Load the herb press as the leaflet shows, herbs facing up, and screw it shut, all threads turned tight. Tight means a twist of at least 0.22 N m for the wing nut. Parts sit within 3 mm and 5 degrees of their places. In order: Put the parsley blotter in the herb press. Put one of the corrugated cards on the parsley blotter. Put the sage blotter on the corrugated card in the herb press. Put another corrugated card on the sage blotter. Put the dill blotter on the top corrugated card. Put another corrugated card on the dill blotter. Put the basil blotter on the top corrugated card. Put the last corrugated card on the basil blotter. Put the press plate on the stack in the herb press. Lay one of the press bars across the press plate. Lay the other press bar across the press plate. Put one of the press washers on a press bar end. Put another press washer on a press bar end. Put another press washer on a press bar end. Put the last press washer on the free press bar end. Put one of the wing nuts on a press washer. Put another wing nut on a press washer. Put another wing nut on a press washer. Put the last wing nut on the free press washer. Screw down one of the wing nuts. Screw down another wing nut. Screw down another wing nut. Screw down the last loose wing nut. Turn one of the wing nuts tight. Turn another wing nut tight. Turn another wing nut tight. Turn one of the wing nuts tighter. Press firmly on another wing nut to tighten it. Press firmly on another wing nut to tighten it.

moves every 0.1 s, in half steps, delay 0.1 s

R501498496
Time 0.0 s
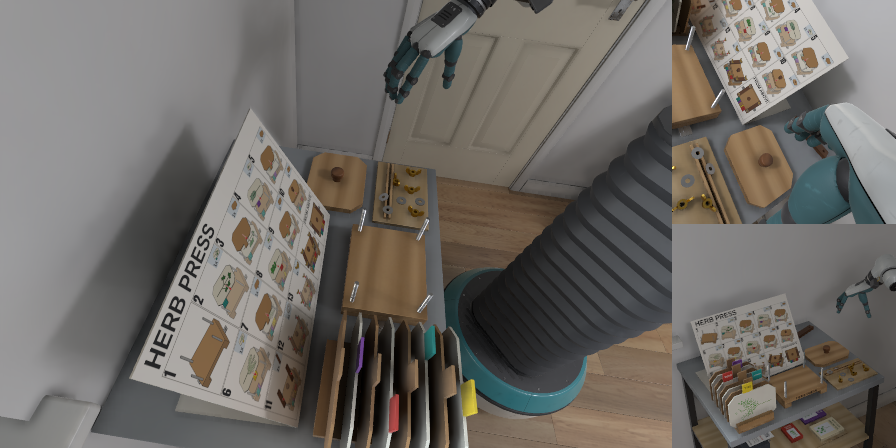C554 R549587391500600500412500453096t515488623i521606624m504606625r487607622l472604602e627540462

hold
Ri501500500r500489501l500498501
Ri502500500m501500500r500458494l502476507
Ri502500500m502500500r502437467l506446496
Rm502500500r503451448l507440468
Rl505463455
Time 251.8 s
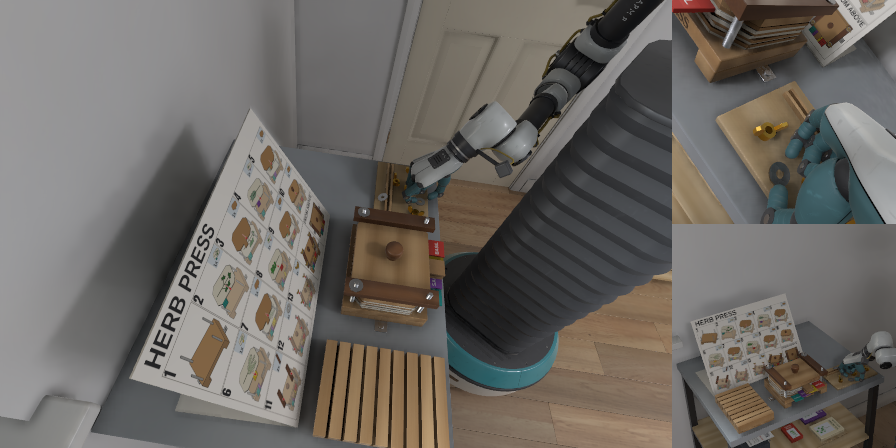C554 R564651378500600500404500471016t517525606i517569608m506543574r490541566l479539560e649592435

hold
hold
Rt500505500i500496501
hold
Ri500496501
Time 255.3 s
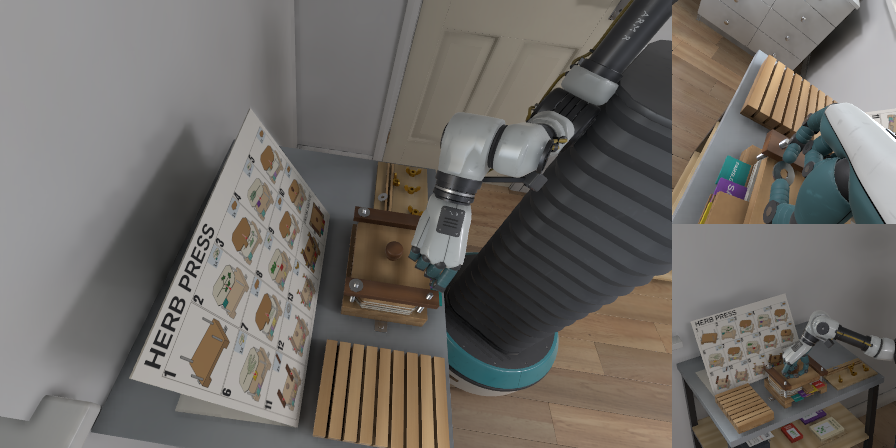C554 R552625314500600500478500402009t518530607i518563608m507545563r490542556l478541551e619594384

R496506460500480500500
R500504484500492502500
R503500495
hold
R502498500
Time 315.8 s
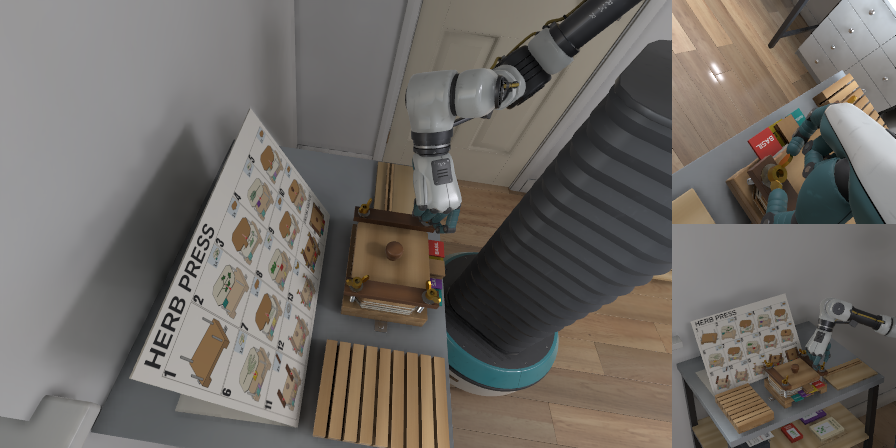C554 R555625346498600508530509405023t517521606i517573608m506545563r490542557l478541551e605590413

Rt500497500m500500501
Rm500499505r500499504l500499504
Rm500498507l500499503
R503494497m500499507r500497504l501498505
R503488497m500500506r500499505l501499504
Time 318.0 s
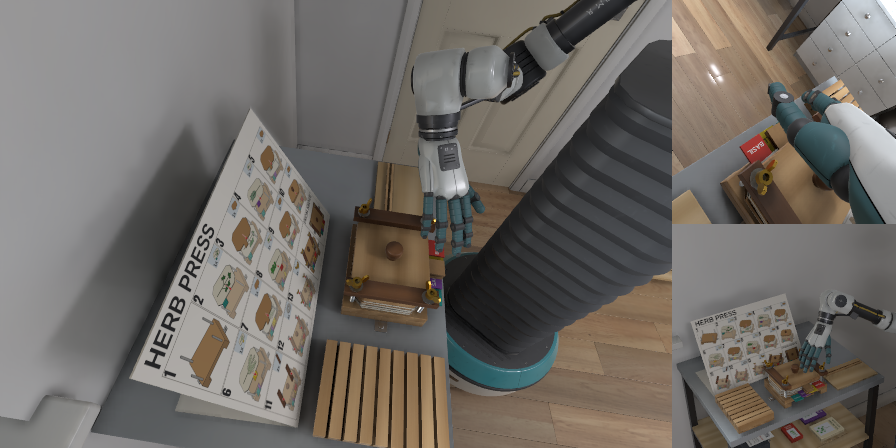C554 R555617346498600508530509405032t563599576i525642599m504650605r480637605l459614593e602588415

Rt495480512i491448529m499430519r503460517l503485510
Rt484466514i493421522m501402485r506415501l511443512
Rt471457504i497430507m502421457r507413465l517424484
Rt470464496i501457497r505449449l513443460
Rt479476493r502486464l510479462
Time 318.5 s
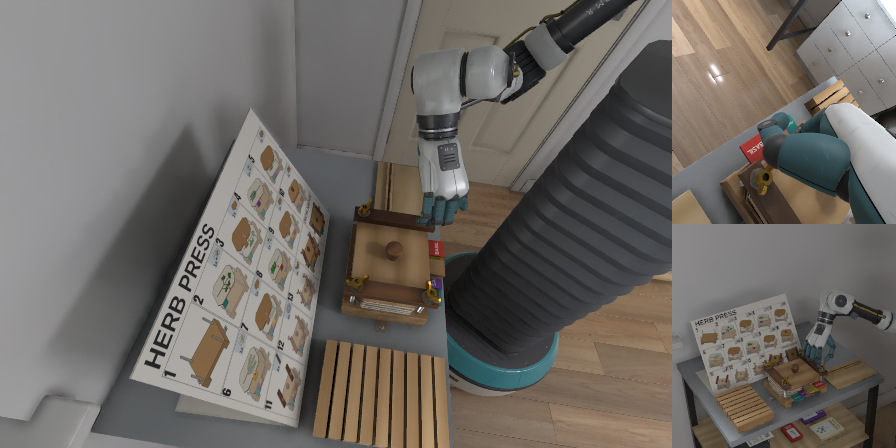C554 R555617346498600508530509405000t543569588i516564628m505550597r488554604l467560598e602588415

Rt490491496i500495499m501498493
Rt497498497i500498499m501500495r500500495l501500495
R503496497t498499499i500498499
R510496498496500499500t499499499i500499500
R516498496493500498500t499500498i500501500
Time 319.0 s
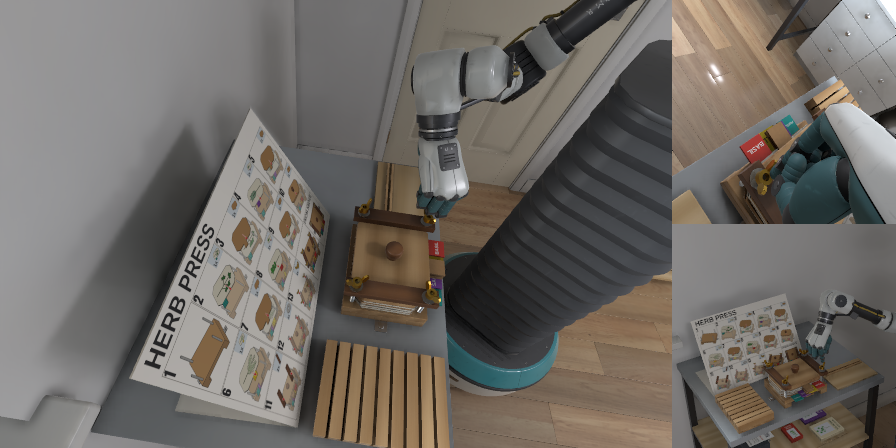C554 R555617346498600508530509405000t523544582i517548625m506543575r490540566l477539560e602588415

R520500497489500499500t499500498
R520502497489500499500i500501500
R516506498
R510512498496500499500
R505518497i500502501
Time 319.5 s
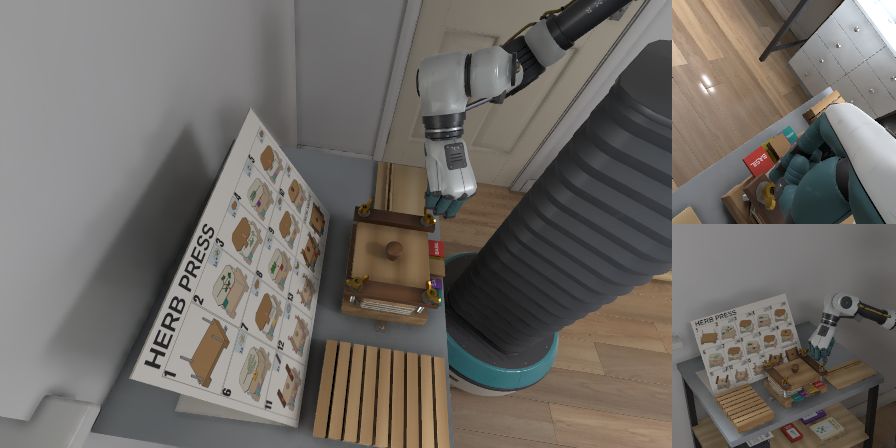C554 R559618345500600501530501405000t521543581i518545624m507544574r490541566l478539560e604588420

R501520498
R502518500
R502510500i499501500
R502504500
hold
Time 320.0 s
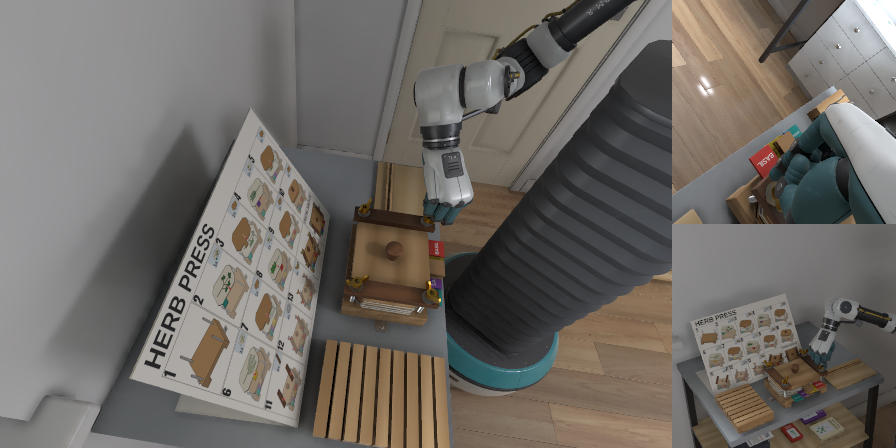C554 R560622345500600500530500405000t521544580i518547624m507544574r490541566l478539560e606589420

hold
Ri500502501
R499498496
R489498482
R476498469
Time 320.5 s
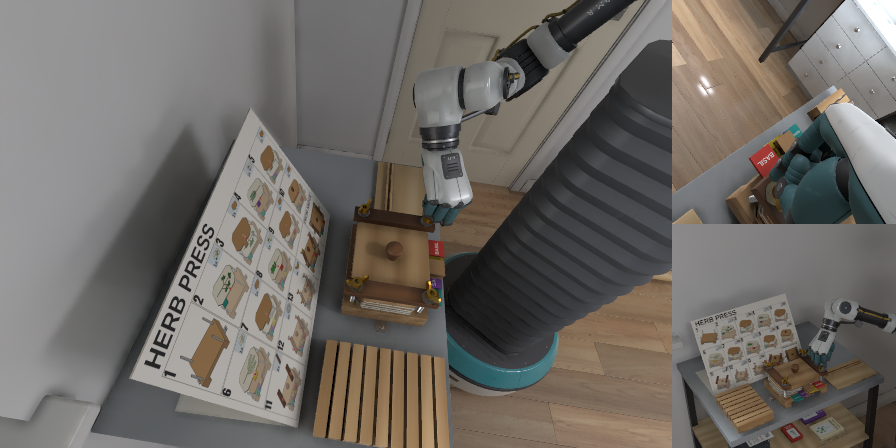C554 R559623344500600500530500405000t521544580i518547624m507544574r490541566l478539560e606589419

R462498479
R455498501i499502501
R466496529
R485498547
R515498546
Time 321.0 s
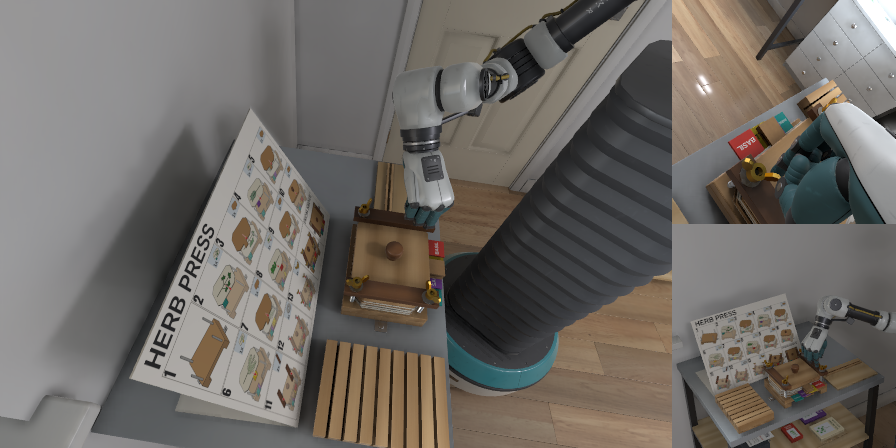C554 R551623344500600500530500405000t521544580i517551626m507544574r490541566l478539560e601588415

R541498531i500498499
R552498504
R556498476501500498500i500498499
R530498455i500498500
R500498449
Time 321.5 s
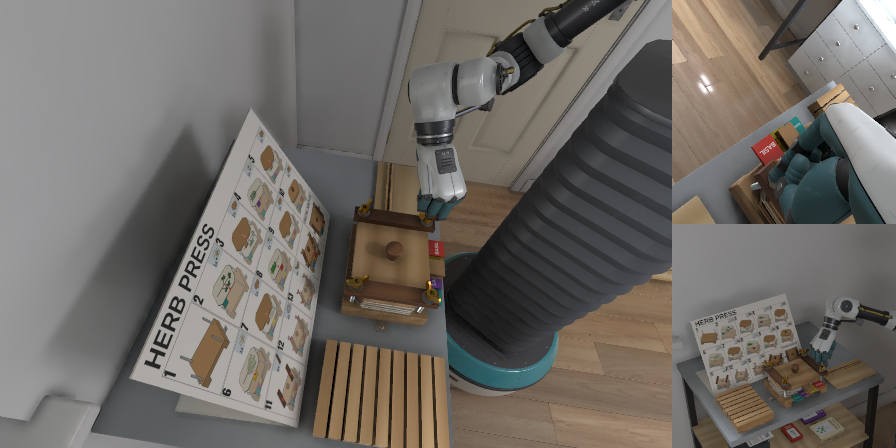C554 R559623347500600500529500404000t521544580i518544623m507544574r490541566l478539560e605588423

R469500465i500502501
R452498489i499503501
R455498519i499504502
R471498542
R504500549i500501500
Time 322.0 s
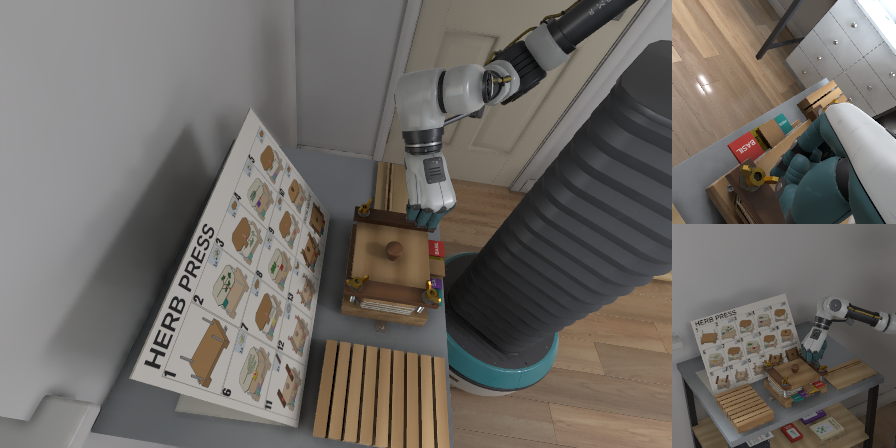C554 R551623343500600500529500404000t521544580i517549625m507544574r490541566l478539560e602588414

R532498539
R549498515i500501500
R552498487
R536498462
R512498448i499503501
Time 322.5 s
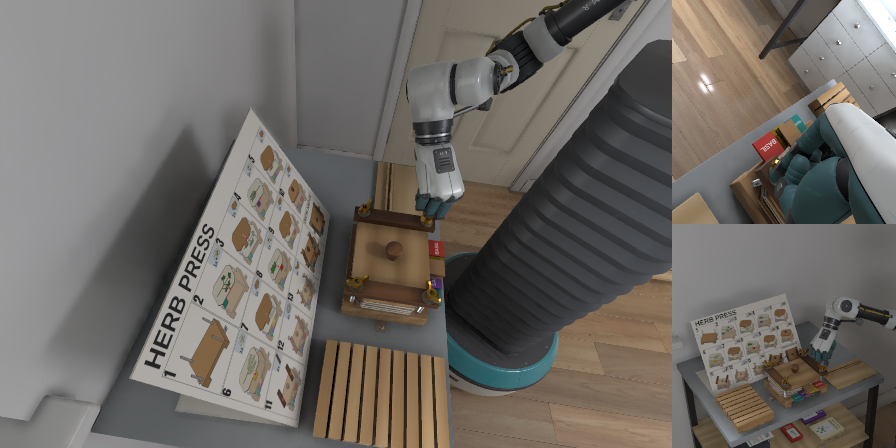C554 R558623348500600500529501404000t521544580i518545623m507544574r490541566l478539560e604587424

R481498455
R459496475
R454496507i499505502
R463498532i499505502
R491500548i499503501
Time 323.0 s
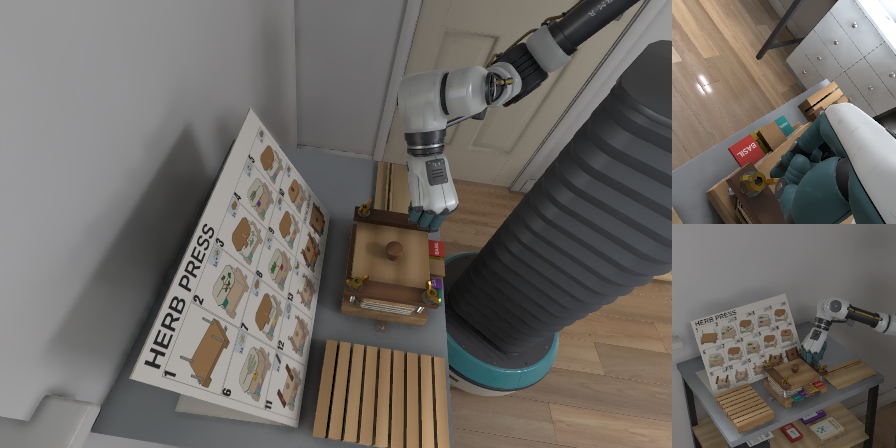C554 R552623342500600501529500404000t521544580i517550625m507544574r490541566l478539560e602589413

R520498547
R544498526
R556498501
R552500471i500499500
R529498452i500501500
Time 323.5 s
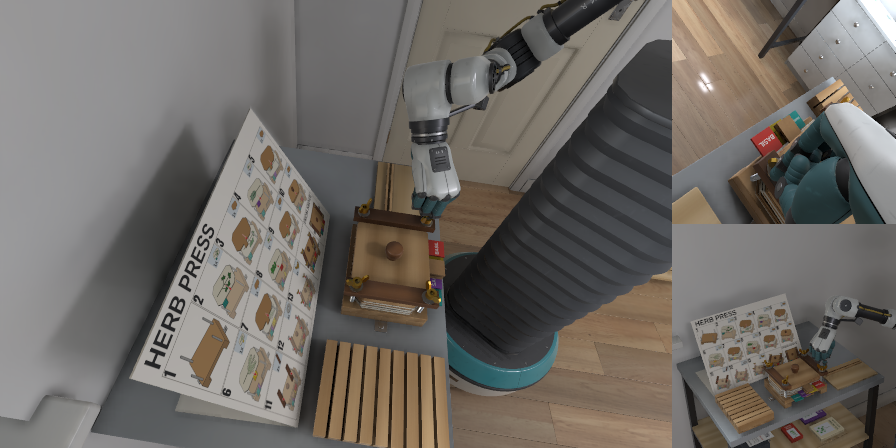C554 R557624349500600501529501404000t521544580i517547624m507544574r490541566l478539560e603587424

R494498450
R466498463i499505502
R452498496i499505502
R456498523
R480498544
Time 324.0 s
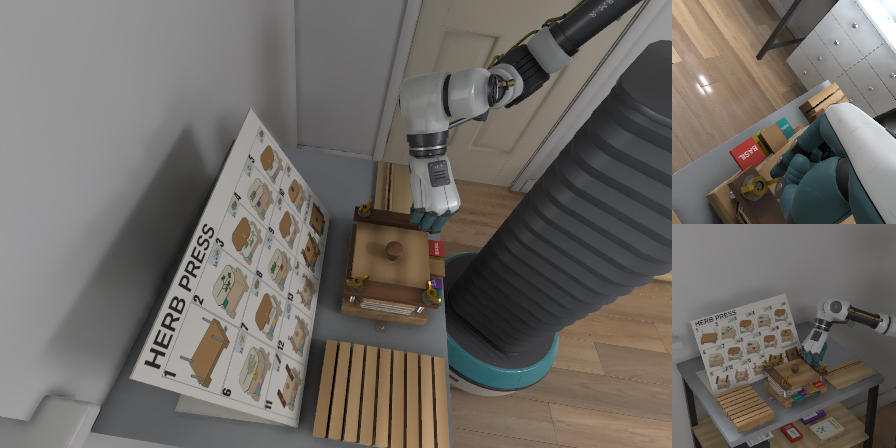C554 R552624342500600501529500404000t521544580i517550625m507544574r490541566l478539560e603589413

R510498549i500498499
R537498534
R554498511i501495498
R553498481i501496499
R535498460
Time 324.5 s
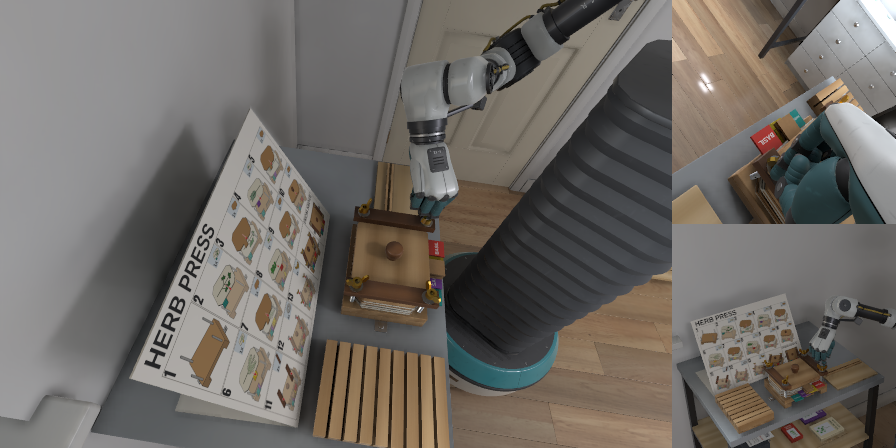C554 R556624349500600501529501404000t521544580i517547624m507544574r490541566l478539560e603586425

R519498462i499503501
Ri499504501
Ri499505501
hold
Ri498507502
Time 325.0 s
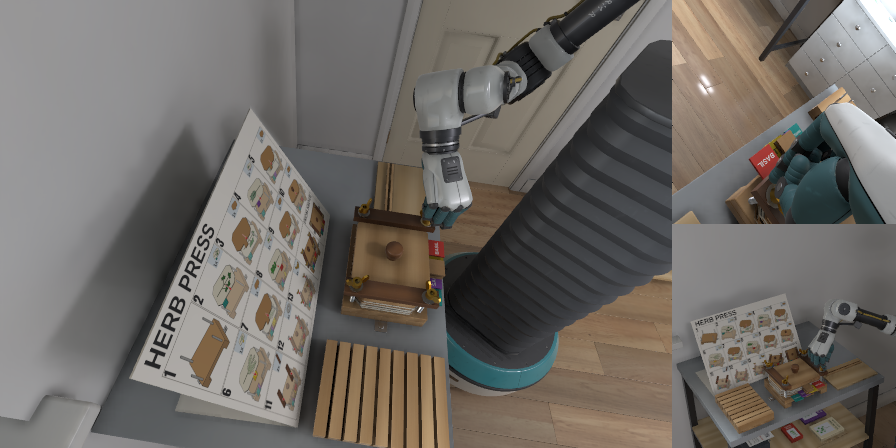C554 R559624344500600501529501404000t521544580i518545623m507544574r490541566l478539560e607590418

Ri498508503
Ri499501501
Ri500498500
Ri501496498
R500492498i500499499
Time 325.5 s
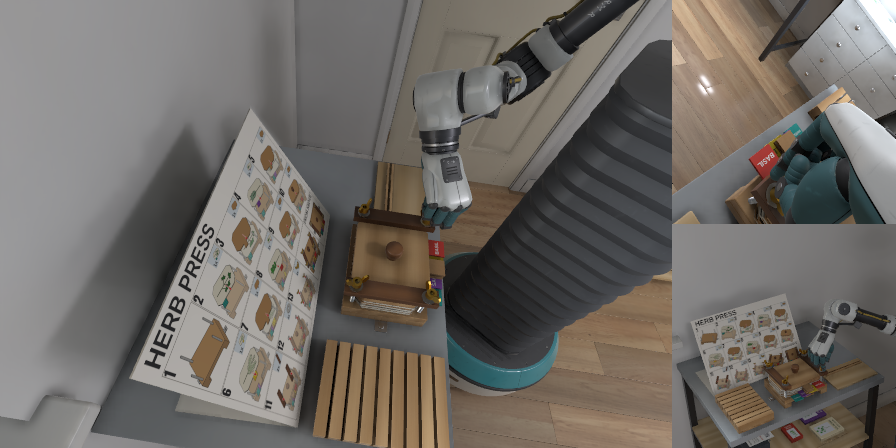C554 R559624344500600500529500404000t521544580i517548624m507544574r490541566l478539560e607590418

R500482500i500499500
R492468500
R478450501i500499500
R455446501i500502501
R431458503
